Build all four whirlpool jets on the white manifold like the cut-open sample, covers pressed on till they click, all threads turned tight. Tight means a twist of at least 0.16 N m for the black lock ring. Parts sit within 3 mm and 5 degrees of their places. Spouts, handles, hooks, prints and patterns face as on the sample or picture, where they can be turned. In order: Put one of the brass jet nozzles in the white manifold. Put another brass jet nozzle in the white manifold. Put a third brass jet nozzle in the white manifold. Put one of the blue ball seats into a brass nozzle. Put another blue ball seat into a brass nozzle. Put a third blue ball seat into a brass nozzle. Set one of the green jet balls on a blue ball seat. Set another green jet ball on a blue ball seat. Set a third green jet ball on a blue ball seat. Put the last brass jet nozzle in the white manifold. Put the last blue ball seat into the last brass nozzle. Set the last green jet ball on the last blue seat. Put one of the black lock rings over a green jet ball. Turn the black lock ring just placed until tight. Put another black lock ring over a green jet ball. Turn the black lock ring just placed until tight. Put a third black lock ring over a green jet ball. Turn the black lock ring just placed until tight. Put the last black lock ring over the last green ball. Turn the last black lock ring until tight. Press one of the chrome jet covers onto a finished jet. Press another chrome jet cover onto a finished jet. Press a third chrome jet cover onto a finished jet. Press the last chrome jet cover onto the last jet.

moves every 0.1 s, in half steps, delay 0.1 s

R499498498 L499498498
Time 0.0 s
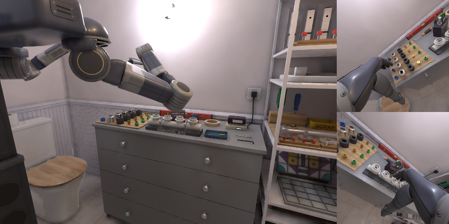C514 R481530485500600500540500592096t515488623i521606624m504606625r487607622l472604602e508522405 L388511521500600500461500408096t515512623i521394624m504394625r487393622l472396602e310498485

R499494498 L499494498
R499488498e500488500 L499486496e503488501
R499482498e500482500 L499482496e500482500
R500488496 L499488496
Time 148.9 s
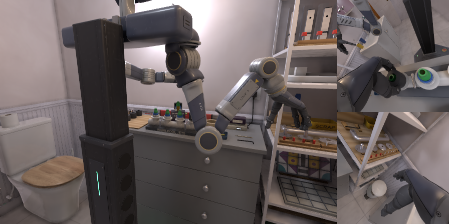C514 R607549402499600500600501503096t515488623i521606624m504606625r487607622l472604602e535559393 L537564507500600500504500600045t515484624i524424626m507424625r490457556l478459551e468508522

hold
Lt501487498i499508499m500506499
L496502500500498500500t500495500i500503500m500503500
L496502500500496500500t500501500i500499500m500499500
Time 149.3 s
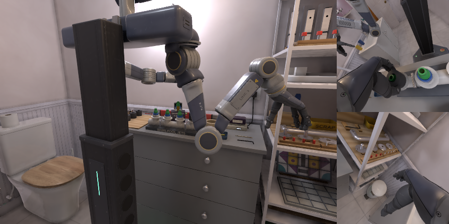C514 R606549402500600500600500503096t515488623i521606624m504606625r487607622l472604602e535559393 L537564507500600499505501600045t515484624i524424625m507424626r490457556l478459551e468508522

Lt500502500i500498500m500498500
L496502500502498499500t500503500i500497500m500497500
L497500499502494499500t500504500i500496500m500496500e498496505
L497498499500488500500i500495500m500494500r500500503l500500502e491496509
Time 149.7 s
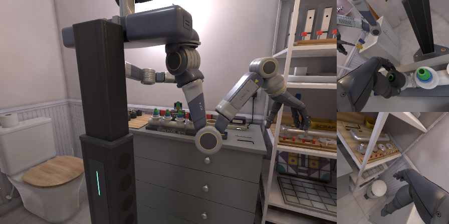C514 R606549402499600500600501503096t515488623i521606624m504606625r487607622l472604602e535559393 L537565507500600500501500600052t515488624i524420625m507420626r490457556l478459551e466508523

L497498499500468500500m500496500r500501504l500501503
L497500499500444500500r500502507l501502506
L496498500500422500500e418520542
L496498500499404498500r500499503l500500503
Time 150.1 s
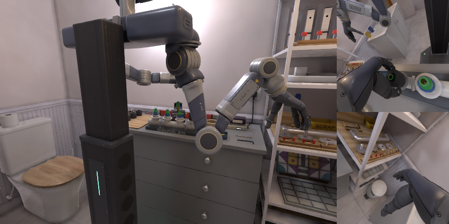C514 R607549402499600500600501503096t515488623i521606624m504606625r487607622l472604602e535559393 L537565507499600500470499595058t515490624i524417625m507417626r490459562l478460556e459510528

L496498500499404498500r500500502l500500502e414506535
L496496497499414498500r500500502l500500502
L498498496500420500500r500501502
L498498496498426501500m500500499
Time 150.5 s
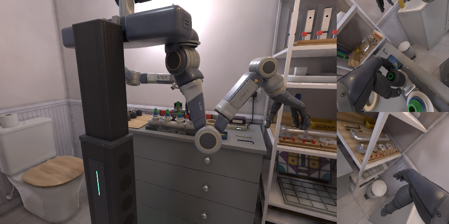C514 R606549402499600500600501503096t515488623i521606624m504606625r487607622l472604602e535558393 L537565507500600501412499548058t515490624i524417625m507417626r490459565l478461559e440510536

L499498498499430498500
L497500499500430500500
L497498499498426501500
L499498498500424500500
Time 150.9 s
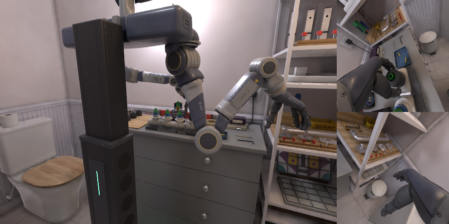C514 R606549402499600500600501503096t515488623i521606624m504606625r487607622l472604602e535559393 L537565507499600500400499503058t515490624i524417625m507417625r490460566l478461559e438507538

L499498498500418500500
L500498500500406500500
L498500501502396499500e576522464
L498500501502392499500
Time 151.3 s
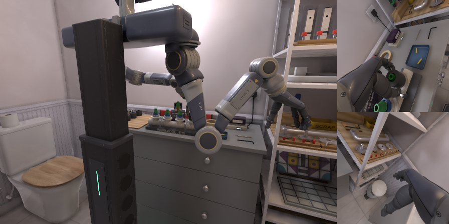C514 R606549402499600500600500503096t515488623i521606624m504606625r487607622l472604602e535559393 L537565507500600500426500432058t515490624i524417625m507417625r490460566l478461559e451511532

L497498499500398500500e586514445
L495500498501416502500
L496500500501440502500
L495502498501470502500
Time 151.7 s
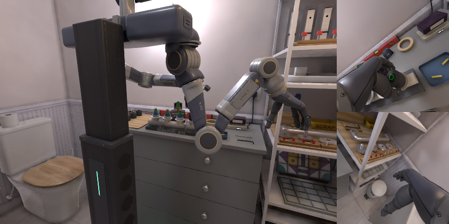C514 R607549402499600500600501503096t515488623i521606624m504606625r487607622l472604602e535558393 L537565507501600500476500403058t515490624i524417625m507417625r490460566l478461559e463514524

L495500498
L496498500500498500500
hold
hold
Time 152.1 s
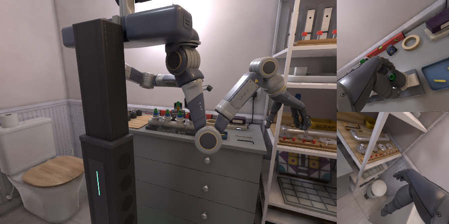C514 R606549402499600500600501503096t515488623i521606624m504606625r487607622l472604602e535558393 L537565507500600500485500401058t515490624i524417625m507417625r490460566l478461559e466515521

hold
L499500498500504500500t500498500i500502500m500501500
L497500499500506500500t500495500i500505500m500505500
hold
L497498499500502500500t500495500i500505500m500505500
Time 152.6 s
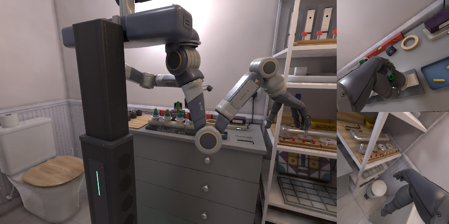C514 R606549402499600500600501503096t515488623i521606624m504606625r487607622l472604602e535558393 L537565507500600500483500402054t515488624i524419625m506418625r490460566l478461559e466515521

L497498499500506500500t500496500i500505500m500505500
L497498499500516500500t500501500i500505500
L497498499500536500500t500496500i500502500m500501500e472490525
L497498499499560498500t501489499i499504499m500503499r500500497l501500498
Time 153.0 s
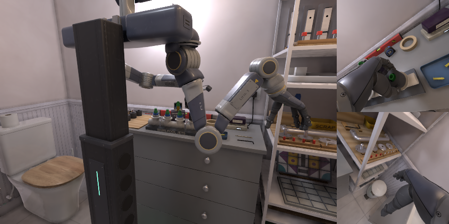C514 R607549402499600500600501503096t515488623i521606624m504606625r487607622l472604602e535558393 L537565507500600500473500404048t515486624i524424626m506423625r490460566l478461559e463514524

L497498499499584498500t501484498i499506499m500505499e432486548
L497498499500600500500r500500497l501500497
L497498499500606500500t500484498i499508499m500507499r500500497e417478544
L497500499500604500500t500485498l501500498e427466537
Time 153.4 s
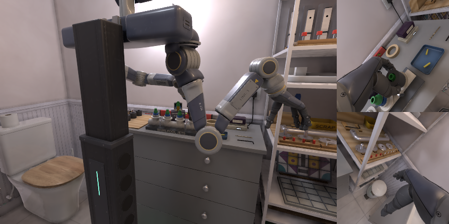C514 R606549402500600500600500503096t515488623i521606624m504606625r487607622l472604602e535559393 L537565507500600500426500433046t515484624i524423625m506423625r490460563l479461557e451511532

L496500500499590498500m500508498r500500497l500500498e452462524
L496500500497576499500
L497498499498570501500r500499497l500500498
L497498499500568500500
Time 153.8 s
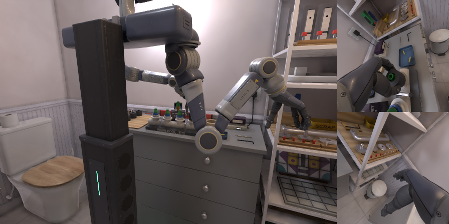C514 R606549402499600500600501503096t515488623i521606624m504606625r487607622l472604602e535559393 L537565507500600500400500497045t515484625i523423625m506423625r490460560l479461554e439504538

L496500502499568498500r500499498l500499498
L496498502499570498500
L497498499500578500500t499485497i500508499r499499498
L497500499500586500500
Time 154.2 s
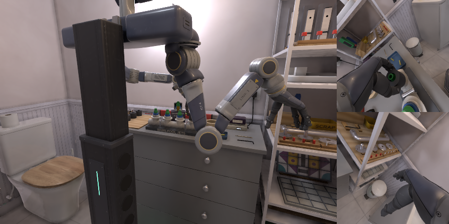C514 R606549402499600500600501503096t515488623i521606624m504606625r487607622l472604602e535559393 L537565507500600500412500547045t515484625i523423625m506423625r490459557l478460552e439508537

L497500499500594500500r500499499l500499499
L497500499502602499500
L497500499502596499500
L497498499500578500500e587472451
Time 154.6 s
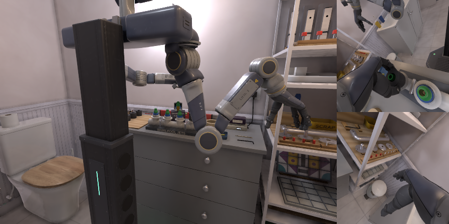C514 R606549402500600500600500503096t515488623i521606624m504606625r487607622l472604602e535559393 L537565507500600500464500593045t515484624i524423625m507423625r490458556l478459551e455511530

L497498499500554500500
L497498499502526499500
hold
hold
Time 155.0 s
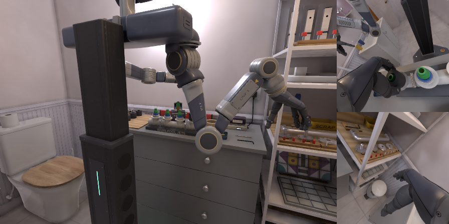C514 R607549402499600500600501503096t515488623i521606624m504606625r487607622l472604602e535559393 L537565507500600499505501600045t515484624i524424625m507423625r490458556l478459551e468507522

hold
L497498499500496500500t500492499i499504499m500504499
L497498499500494500500t500499500i500501500m500501500
Lt500501500i500499500m500499500
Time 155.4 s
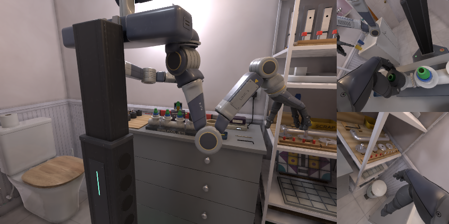C514 R606549402499600500600501503096t515488623i521606624m504606625r487607622l472604602e535559393 L537565507500600499503501600046t514484624i524424625m507423625r490458556l478459551e467507523

L496500500502498499500t500502500i500497500m500497500
L496500500502494499500t500503500i500496500m500496500
L497498499500484500500t500505500i500494500m500495500r500501502l500501501
L497498499500464500500t501503500r500501504
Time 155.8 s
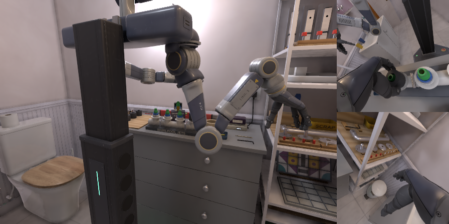C514 R606549402499600500600501503096t515488623i521606624m504606625r487607622l472604602e535559393 L537565507500600500499500600053t514488624i524420625m507419625r490458556l478459551e465508524

L496500500500440500500i499498500l501502505e439516538
L496498502500416500500r500501506l501501504
L496498500500402500500e406514541
L496498497499406498500r500501505l500500502
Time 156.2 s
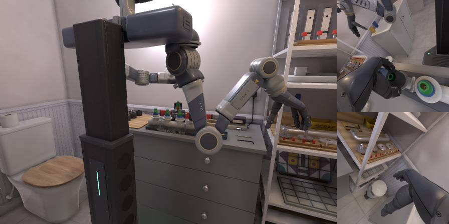C514 R606549402499600500600501503096t515488623i521606624m504606625r487607622l472604602e535559393 L537565507499600500458499591058t515490624i524417625m507417625r490459561l479461555e453511531

L496498497499416498500r500500502e440490524
L498498496499422498500r500500502l500500502
L499498498500426500500e472484512
L499498498498430501500l500500502
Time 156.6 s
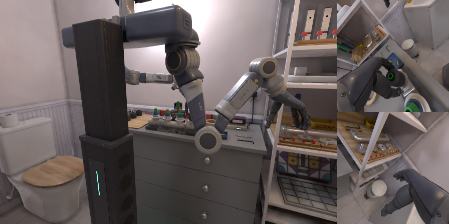C514 R606549402499600500600501503096t515488623i521606624m504606625r487607622l472604602e535559393 L537565507500600501408500539058t515490624i524417625m507417625r490460566l478461558e438509537

L497498499498430501500
L497498499500428500500
L497498499502426499500
L497500499502420499500e539514485
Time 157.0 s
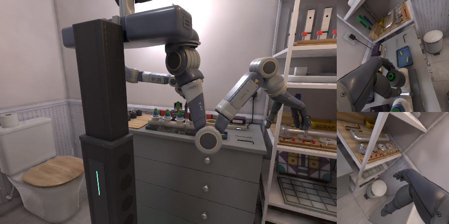C514 R606549402499600500600501503096t515488623i521606624m504606625r487607622l472604602e535559393 L537565507499600500400499493058t515490624i524417625m507417625r490460566l478461559e439507537

L500498500499406498500
L500498500499396498500e579518462
L498500501500392500500
L497500499501398502500e587510447
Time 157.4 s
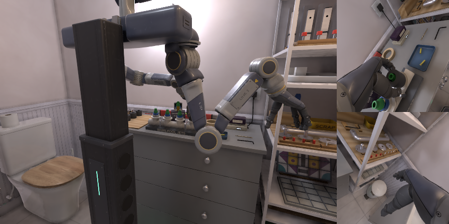C514 R606549402500600500600500503096t515488623i521606624m504606625r487607622l472604602e535558393 L537565507501600499428500431058t515490624i524417625m507417625r490460566l478461559e451511532

L496500497501418502500
L497498499501444502500
L495500498501472502500
hold
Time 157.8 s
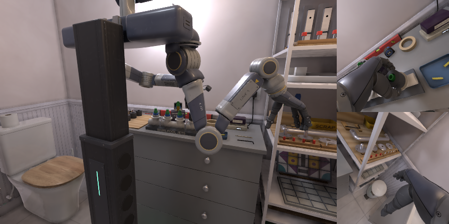C514 R607549402499600500600501503096t515488623i521606624m504606625r487607622l472604602e535559393 L537565507500600500483500401058t515490624i524417625m507417625r490460566l478461559e466514521

hold
hold
L497500499500504500500t500495500i500505500m499505500
L497498499500506500500
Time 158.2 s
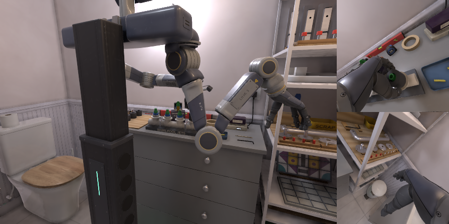C514 R606549402500600500600500503096t515488623i521606624m504606625r487607622l472604602e535559393 L537565507500600501485501401058t515490624i524417625m507417625r490460566l478461559e466514521

Lt500495500i500505500m500505500
L498498501500502500500t500496500i500505500m500505500
L497500499500506500500t500496500i500502500m500505500
L497500499500516500500t500499500m500501500
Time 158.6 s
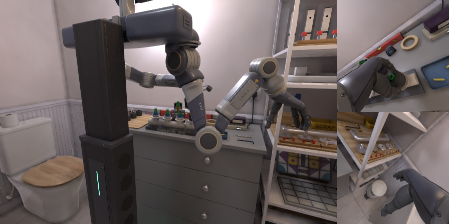C514 R606549402499600500600501503096t515488623i521606624m504606625r487607622l472604602e535559393 L537565507500600501482500402048t515485624i524422626m506422625r490460566l478461559e466514522

L497500499499536498500t500494499i500503499m500502499r500500499
L497498499499560498500t500488498i500506499m500504498r500500497l501500497e454488537
L497498499500584500500t500485498i499507499m500506498
L497498499500600500500r500500497e421484547
